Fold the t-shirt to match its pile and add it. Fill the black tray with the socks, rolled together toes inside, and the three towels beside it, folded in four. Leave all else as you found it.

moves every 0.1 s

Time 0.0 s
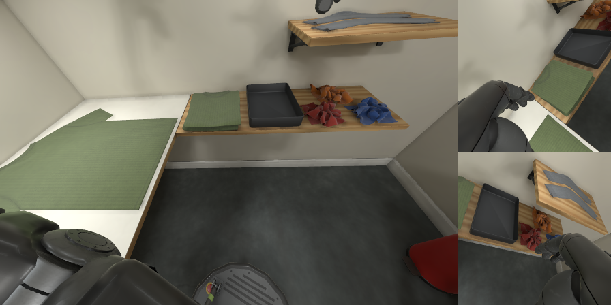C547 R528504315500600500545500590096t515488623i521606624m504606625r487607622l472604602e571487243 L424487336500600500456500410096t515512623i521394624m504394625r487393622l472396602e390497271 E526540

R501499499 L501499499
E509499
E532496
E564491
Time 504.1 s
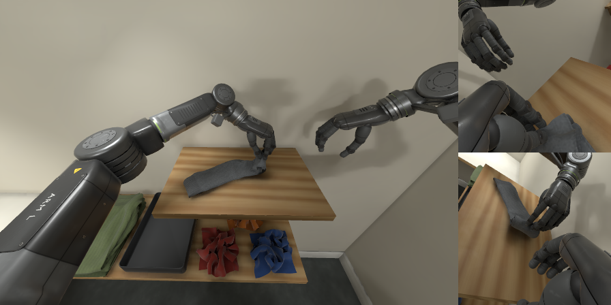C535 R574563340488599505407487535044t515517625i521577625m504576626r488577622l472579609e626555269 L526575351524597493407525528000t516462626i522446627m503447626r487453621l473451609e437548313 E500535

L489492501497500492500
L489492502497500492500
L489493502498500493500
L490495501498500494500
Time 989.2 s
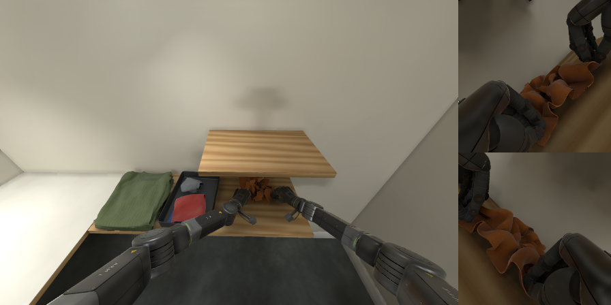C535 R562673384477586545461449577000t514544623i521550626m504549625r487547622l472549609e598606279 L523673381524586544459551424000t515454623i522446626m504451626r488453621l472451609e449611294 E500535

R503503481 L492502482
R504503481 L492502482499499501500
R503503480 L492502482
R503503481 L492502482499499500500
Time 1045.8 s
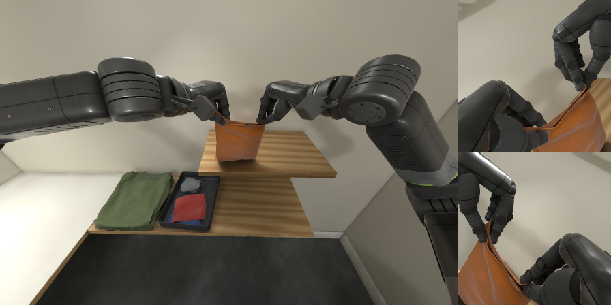C535 R521539344470583547456444570000t515539625i525546624m504552626r488547622l472549609e606563295 L495539344530583547455556430000t517462626i523448626m504450626r487453621l472451609e392526289 E500535

R500470491499499499500 L499470491499501501500
R500471490499499499500 L499471491499501501500
R500472491499499499500 L499472491499501501500
R500474491499499499500 L500474491499501501500
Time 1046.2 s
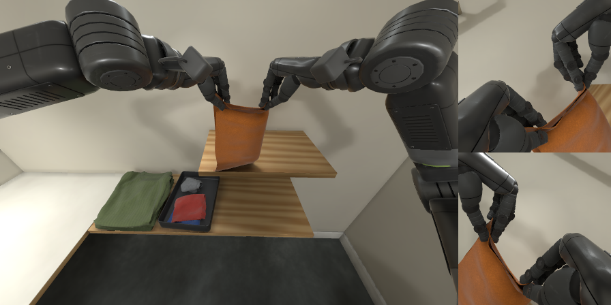C535 R521529341471584546455446571000t515539625i526546624m504552626r488547622l472549609e604554297 L495529342530584545453554430000t517462626i523448626m504451626r487453621l472451609e393520287 E500535

R500478492 L500478492
R500483493 L500483493e502491495
R500488494499499500500 L499488495500501500500e501493495
R500492496 L499493496
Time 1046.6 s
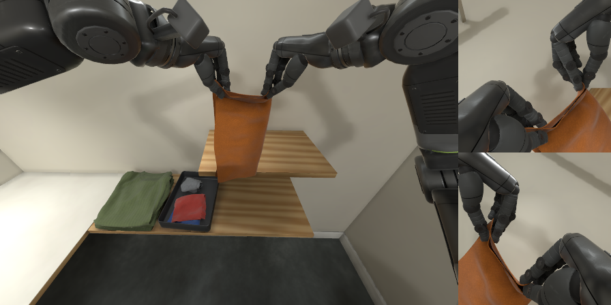C535 R521521339471585545454447571000t515539625i525546624m504552626r488547622l472549609e602549298 L495521339530585544452553430000t517462626i523448626m504451626r487453621l472451609e394516285 E500535

L499496498
hold
hold
hold
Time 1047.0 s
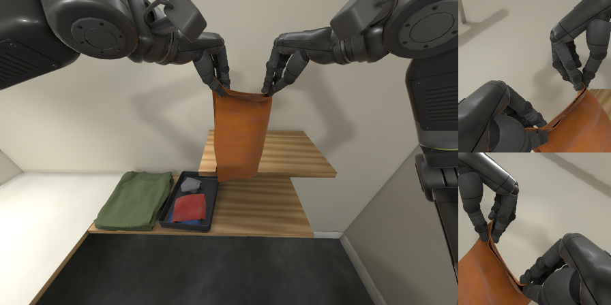C535 R521520339470585544453447571000t515539625i526546624m504552626r488547622l472549609e601548298 L495520339530585544452553430000t517462626i523448626m504451626r487453621l472451609e394516285 E500535

R500499498
hold
hold
hold
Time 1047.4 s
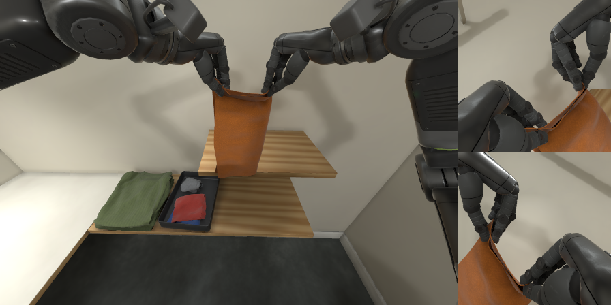C535 R521520338471585544453447571000t515539625i526546624m504552626r488547622l472549609e601548298 L495520339530585544452553430000t517462626i523448626m504451626r487453621l472451609e394516285 E500535

hold
hold
hold
hold
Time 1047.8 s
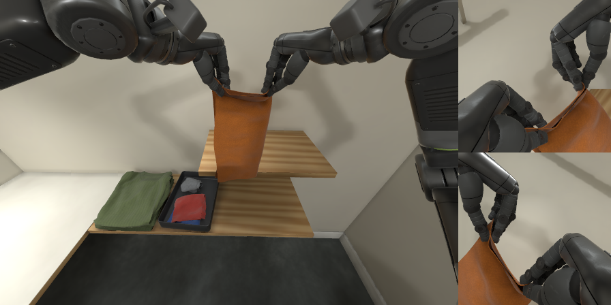C535 R521520338471585544453447571000t515539625i526546624m504552626r488547622l472549609e601548298 L495520339530585544452553430000t517462626i523448626m504451626r487453621l472451609e394516285 E500535

hold
hold
hold
hold
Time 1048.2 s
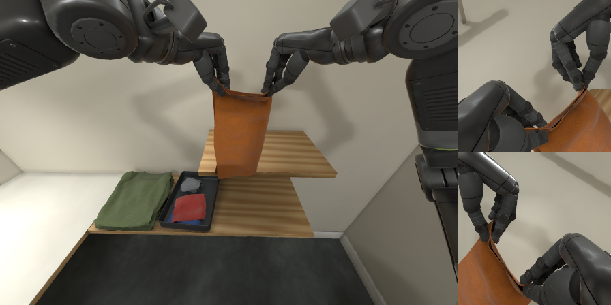C535 R521520338471585544453447571000t515539625i526546624m504552626r488547622l472549609e601548298 L495520339530585544452553430000t517462626i523448626m504451626r487453621l472451609e394516285 E500535

hold
hold
hold
hold
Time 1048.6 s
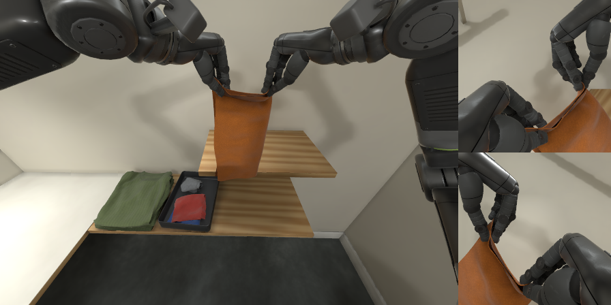C535 R521520338471585544453447571000t515539625i526546624m504552626r488547622l472549609e601548298 L495520339530585544452553430000t517462626i523448626m504451626r487453621l472451609e394516285 E500535

hold
hold
hold
hold
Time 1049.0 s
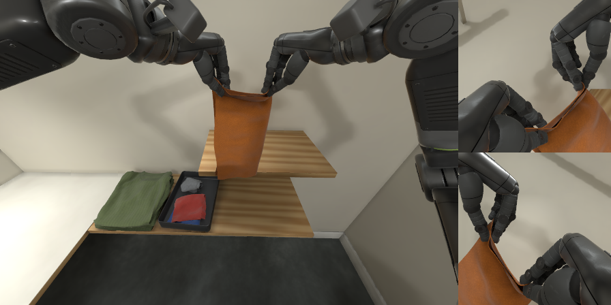C535 R521520338471585544453447571000t515539625i526546624m504552626r488547622l472549609e601548298 L495520339530585544452553430000t517462626i523448626m504451626r487453621l472451609e394516285 E500535

hold
hold
hold
hold
hold
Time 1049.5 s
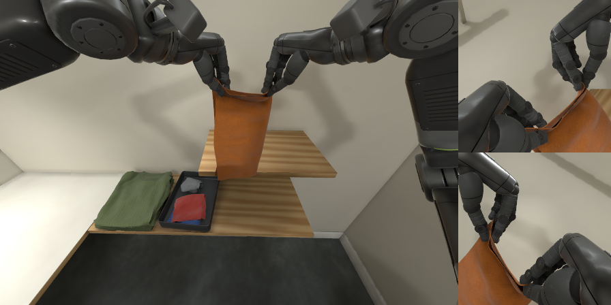C535 R521520338471585544453447571000t515539625i526546624m504552626r488547622l472549609e601548298 L495520339530585544452553430000t517462626i523448626m504451626r487453621l472451609e394516285 E500535

hold
hold
hold
hold
hold
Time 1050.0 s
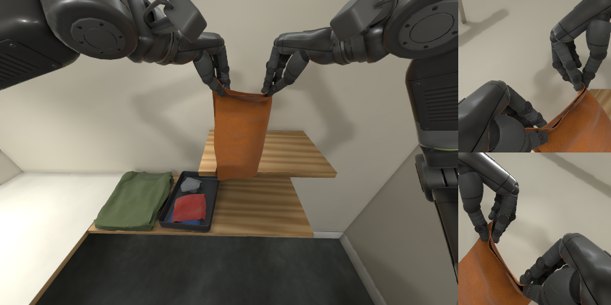C535 R521520338471585544453447571000t515539625i526546624m504552626r488547622l472549609e601548298 L495520339530585544452553430000t517462626i523448626m504451626r487453621l472451609e394516285 E500535

hold
hold
hold
R500500499 L500500499
R500505499 L500505499
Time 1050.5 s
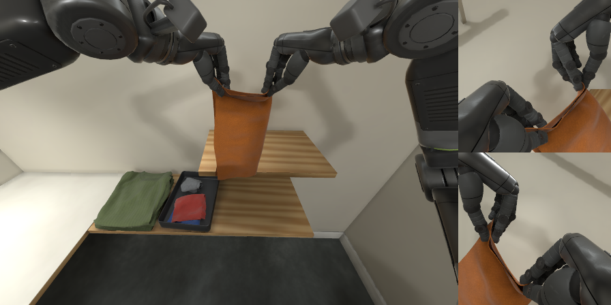C535 R521520338470585544453447571000t515539625i526546624m504552626r488547622l472549609e601548298 L495520339530585544452553430000t517462626i523448626m504451626r487453621l472451609e394516285 E500535

R500511499 L499511499
R500517499 L499518499
R500522499501500499500 L499523500499500500500
R501525500 L499525500
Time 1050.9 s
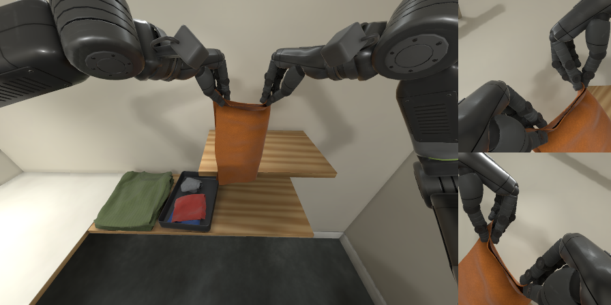C535 R521527339471585544453447571000t515539625i525546624m504552626r488547622l472549609e603553297 L495527339530585544452553430000t517462626i523448626m504451626r487453621l472451609e393519286 E500535

R501525502500500499500 L499525502
R500524505 L500525505500500501500
R500524508 L500525508499500501500e499508505
R500523511499500499500 L500522511499500501500
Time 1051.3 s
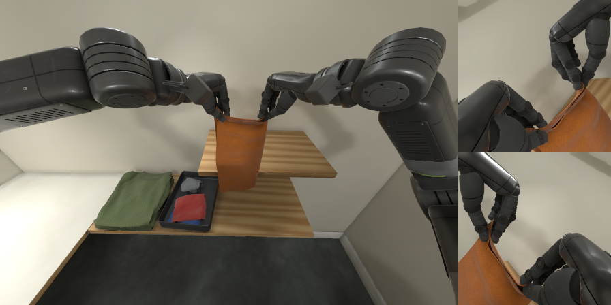C535 R521537341472585544453447571000t515539625i526546624m504552626r488547622l472549609e606560295 L495537341529585543452552430000t517462626i523448626m504451626r487453621l472451609e392524288 E500535

R500521512 L499520512
R500517515 L499517515
R500514517499500500500 L499515517499500501500
R500512521 L499512521
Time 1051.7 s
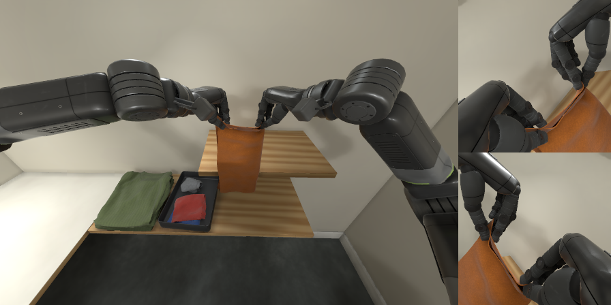C535 R521545347472586543452449572000t515539625i526546624m504552626r488547622l472549609e606565295 L495545347529586542451551429000t517462626i523448626m504451626r487453621l472451609e393528291 E500535

R500511523 L500511523
R500510525500500499500 L499510525
R501509525500500499500 L499509525
R500509524 L499509524499499500500e508503507
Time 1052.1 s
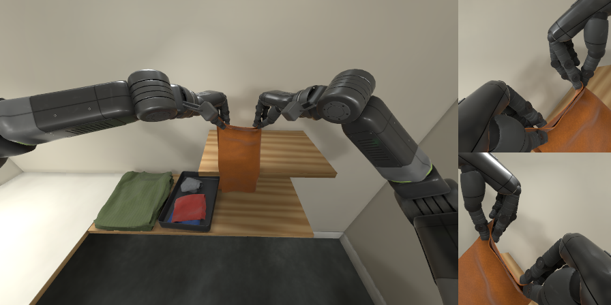C535 R521549356473586542452450572000t515539625i526546624m504552626r488547622l472549609e603568296 L495549356528587541451550429000t517462626i523448626m504451626r487453621l472451609e395531294 E500535

R500508523 L499508523
R500507523500500500500 L499506523500500501500
R500506524 L500506524500500501500
R500506524499500499500 L499506525
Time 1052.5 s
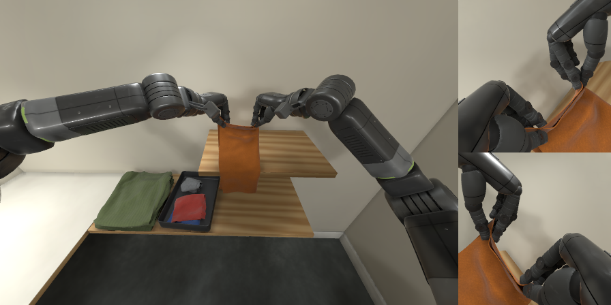C535 R521553367473587542452450572000t515539625i526546624m504552626r488547622l472549609e601570298 L495553367527587540451549428000t517462626i523448626m504451626r487453621l472451609e398532297 E500535

R500506525 L499506525
R500505525 L499506525500500500500
R500505525 L499506525
R500505524 L500505524e512501508
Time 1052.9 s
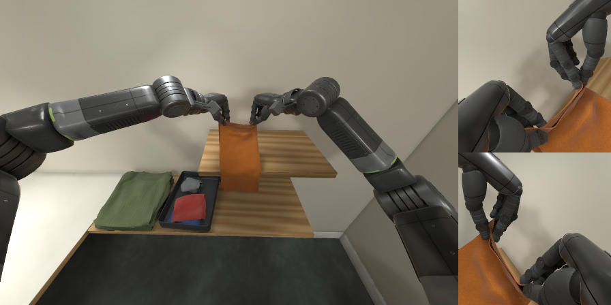C535 R521556377474588540451452573000t515539625i526546624m504552626r488547622l472549609e596570300 L495556377527588540451548428000t517462626i523448626m504451626r487453621l472451609e402535300 E500535

R501504524500500500500 L499504524500500501500e513501508
R501504524 L499504525e515502509
R500504524500500499500 L499504525
R500504525 L499504525500500500500
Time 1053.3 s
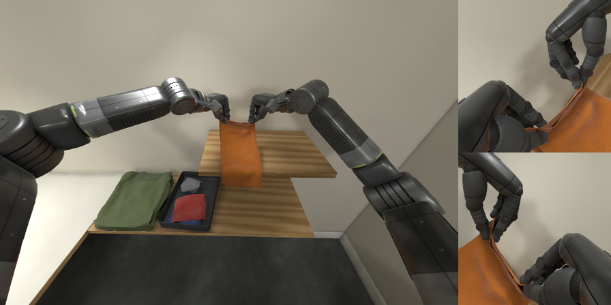C535 R521559387474588540451452573000t515539625i526546624m504552626r488547622l472549609e592570303 L495559387526588539450547427000t517462626i523448626m504451626r487453621l472451609e407536303 E500535

R500503524 L499503524
R500503522500500500500 L499503522
R500502518 L500502519500500500500
R500500514 L499501514
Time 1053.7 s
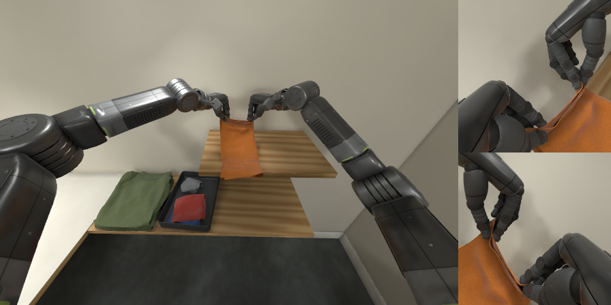C535 R521561396474588539451453573000t515539625i526546624m504552626r488547622l472549609e586568305 L495561397527588539450547427000t517462626i523448626m504451626r487453621l472451609e413538306 E500535

R501499509 L499500509
R500499504 L499498504
hold
hold
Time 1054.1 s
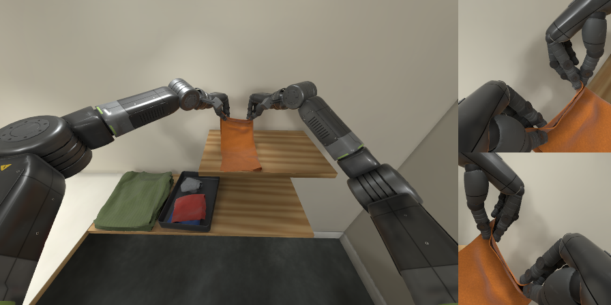C535 R521561399474588540451453573000t515539625i526546624m504552626r488547622l472549609e585568306 L495561399527588539450547427000t517462626i523448626m504451626r487453621l472451609e415539307 E500535

hold
hold
R501498493 L500499493
R501499487e509500496 L500500486
R502500479499500500500 L500500479
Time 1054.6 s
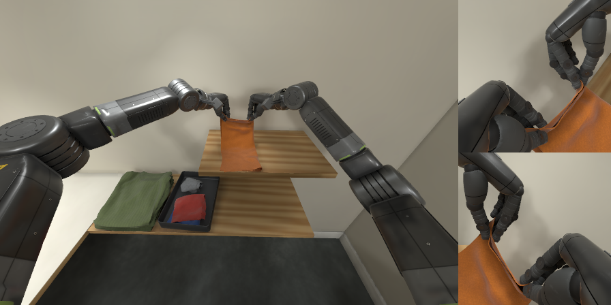C535 R522561397474588540451453573000t515539625i526546624m504552626r488547622l472549609e586568305 L495561397527588539450547427000t517462626i523448626m504451626r487453621l472451609e414539306 E500535

R502500474 L501500475e487493493
R502501472 L501501473500499500500
R503502473499501499500 L501502472
R502504473 L501504473499499501500
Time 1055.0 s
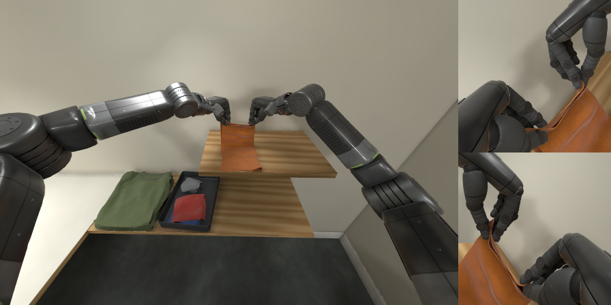C535 R522562388474588539451453574000t515539625i526546624m504552626r488547622l472549609e593571302 L496562388526588539451547427000t517462625i523448626m504451626r487453621l472451609e408537304 E500535

R502505473 L501505473
R502506473 L501507473
R502507473499501500500 L501508474499499501500
R502508474499501499500 L501509474e493500496
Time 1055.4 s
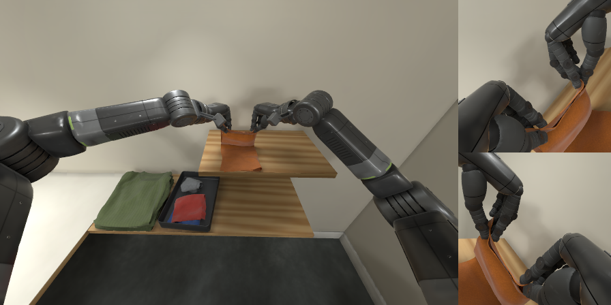C535 R523565377475589539452454575000t515539625i526546624m504552626r488547622l472549609e599574298 L496565378525589539451546426000t517462625i523448626m504451626r487453621l472451609e403538302 E500535

R502509475499501499500 L501509475498499501500
R502511476498501499500 L501511476
R502513477498501499500 L501513477498499501500
R502515478498501499500 L501516478498498501500
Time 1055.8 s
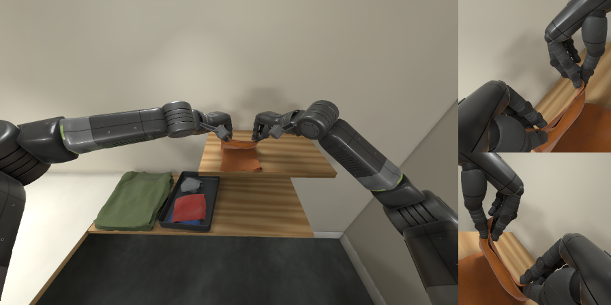C535 R523569370477589538453455576000t515539625i526546624m504552626r488547622l472549609e603577294 L497569370524589538451545425000t517462625i523448626m504451626r487453621l472451609e401539300 E500535

R502517479498502499500 L501517479498498501500
R502518480498502499500 L501519480498498501500
R501518481498502498500 L501519482
R501518484 L500518485499499501500
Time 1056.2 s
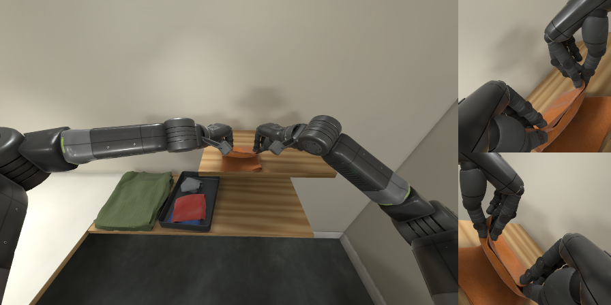C535 R524577361479591536455458579000t515539625i526546624m504552626r488547622l472549609e606580290 L498577361522591536453542422000t517462625i524448626m504451626r487453621l472451609e400542301 E500535

R501516488499501499500 L499516488499499502500e500504501
R500513491 L499513491499499501500e501502501
R500509494499501499500 L500509494499499501500
R500504496 L499505496
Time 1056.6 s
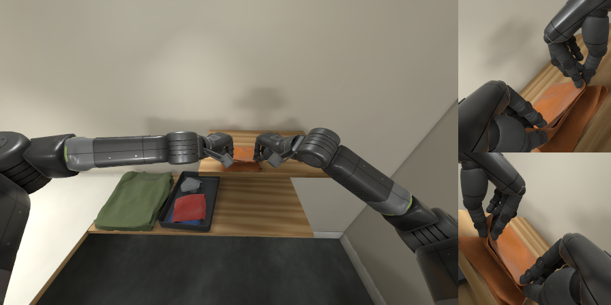C535 R524583357480591536455459580000t515539625i526546624m504552626r488547622l472549609e608583287 L498583358521591535454541421000t517462625i524448626m504450626r487453621l472451609e399544301 E500535

hold
hold
hold
R500501498 L499501499
R500503497499499500500 L499503499499500501500
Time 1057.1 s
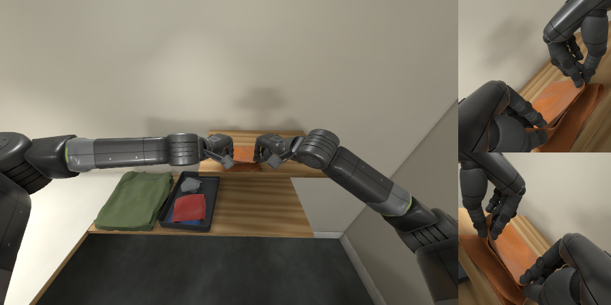C535 R524583357481591535455460580000t515539625i526546624m504552626r488547622l472549609e608583287 L498583357520591535454541421000t517462625i524448626m504450626r487453621l472451609e400544301 E500535

R500505496 L499506500
R500507496498499499500 L499508500498500501500
R500507496 L499508499
R500506497 L499507499499500501500
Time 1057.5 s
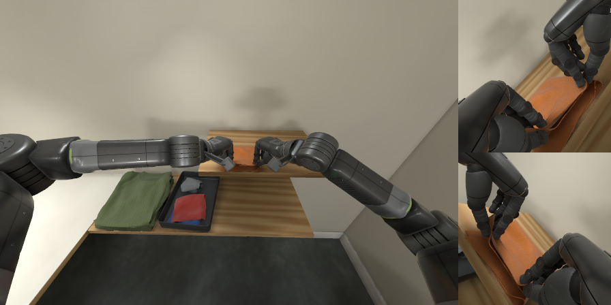C535 R524586356481592533454461580000t515539625i526547624m504552626r488547622l472549609e608584287 L498586357520592533454539420000t517462625i524448626m504450626r487453621l472451609e400546302 E500535

R500505497499500499500 L498506499499500501500
R500503497
L499503499
hold
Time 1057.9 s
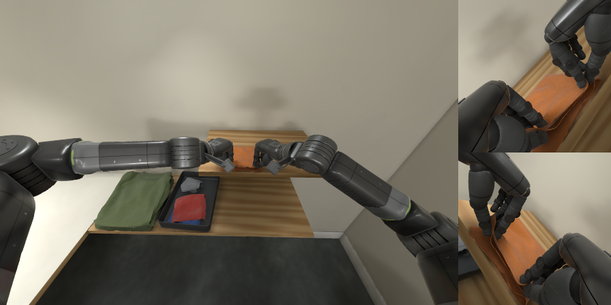C535 R524588355481593533454462580000t515539625i526547624m504552626r488547622l472549609e608585286 L498588357519593533453538420000t517462626i524448626m504450626r487453621l472451609e400546302 E500535

hold
hold
hold
hold
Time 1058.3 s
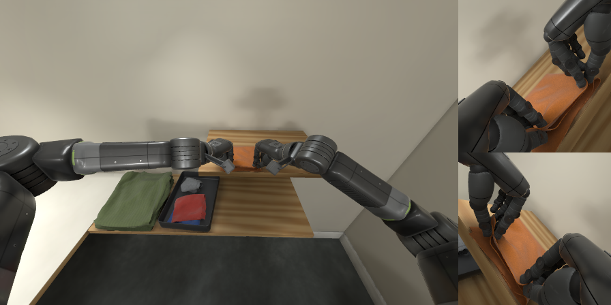C535 R524588355481593533454462581000t515539625i526547624m504552626r488547622l472549609e608585286 L498588357519593533453538420000t517462625i524448626m504450626r487453621l472451609e400546302 E500535

R501500498496500498500t503523491m501491496 L498500499496500503500
R501500497493500496500t502515494i495496498m500498498r499506500l499506501 L498500498492500505500t500484493i497508496m501500498r500494501l499495501
R501500497493500495500t500497498i496509501m500510499r499516501l499516501 L498500498491500505500t499502498i499493500m500488500r499486501l498485502
R502500497494500496500t500485500i497520502m500512499r499523500l500523501 L498500498493500505500t498514499i499484500m500485500r499478500l500478501
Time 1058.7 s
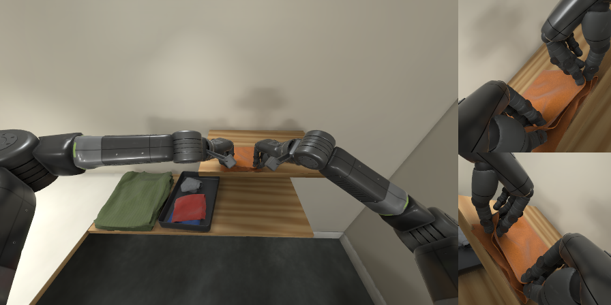C535 R525588355485595526453470583000t515540624i524551626m504555626r487553622l471555610e607583288 L498588357515596525452529418000t516460624i523445626m504446625r487447622l471445610e402543302 E500535

R502500497495500497500t500482500i499520499m500517499r500517500l501516499 L497500497495500504500t499518500i499483500m500482500r500483500l501483500
R501499497495499497500i498518500m500512500r501510499e499492504 L498499496495500503500i498485499r501489499
R500499497495499497500t500494500i498508499m500507500l501504499 L498500496495500503500i499494499l501496499
R500499497494500496500t500499500i499502499 L499499497494500503500t500502500i499499499m500498500r501498500
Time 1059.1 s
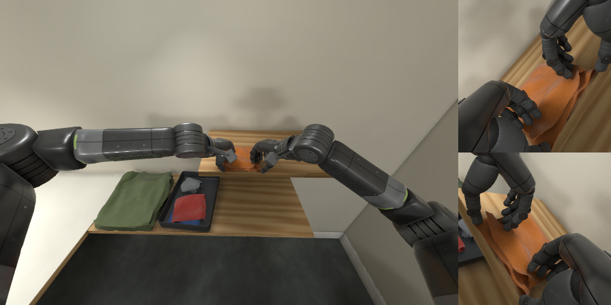C535 R526589354489597519451478584034t515523624i521572626m504571625r487570622l472571609e606580290 L496589356510598518451521416033t515477624i521428625m504429625r487430621l472428610e403541303 E500535

R500499496494500496500r500501500 L499499497494500503500i500501500
R500499496494500497500i500499500 L499498497495500503500
R500499497496500497500m500499500 L498499496496500502500t500499500
R500498497497500498500 L499499496497500502500
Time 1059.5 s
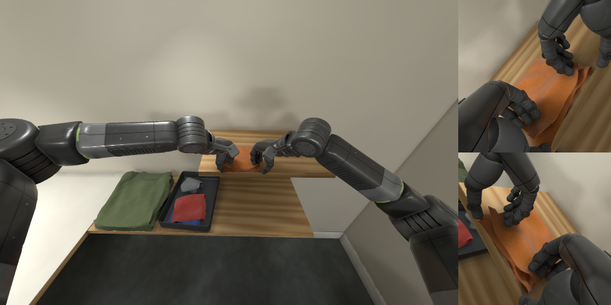C535 R526589352493599512451486586033t515523624i521571625m504571625r487571622l472573609e604578292 L496589354506599511450513414034t515478624i521429625m504429625r488429622l473427609e405539303 E500535

R501497497498500499500 L499497497e502494500
R500495498 L499495498
R500492499 L499492499
R499490499 L499491499
